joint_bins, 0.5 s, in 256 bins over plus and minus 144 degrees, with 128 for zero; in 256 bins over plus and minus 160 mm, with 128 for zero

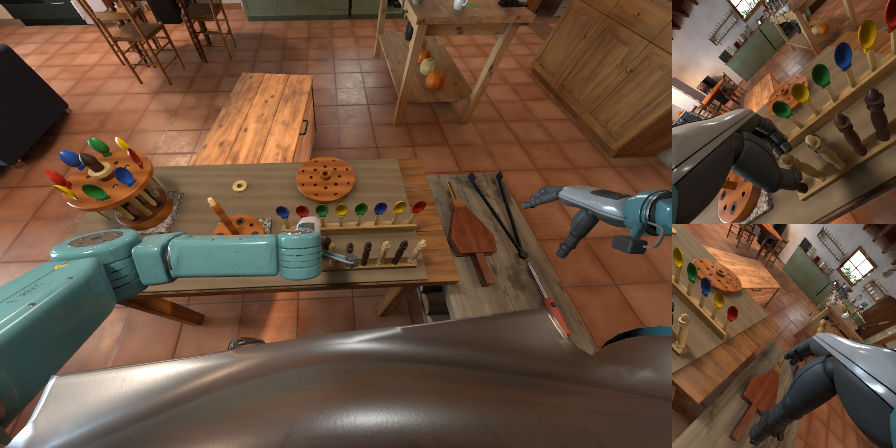R joints -37 45 50 130 62 -73 2, 295 -469 267, 0 0 -100, 100 0 0, 96, tips 15 -12 123, 21 106 124, 4 106 125. L joints 55 18 -93 114 14 -95 95, 365 13 152, 0 0 -100, -100 0 0, 28, tips 15 -25 124, 21 -68 125, 4 -69 125. Torso joints 421. Base. Camera 103 -9 682, 52 -7 -85, -13 -99 0

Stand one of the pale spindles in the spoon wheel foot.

128 128 128 128 128 128 128 255 128 128 128 128 128 128 128 128 128 127 128 128 127 127 129 128 61 128 125 128 128 131 128 128 131 128 128 128 128 128
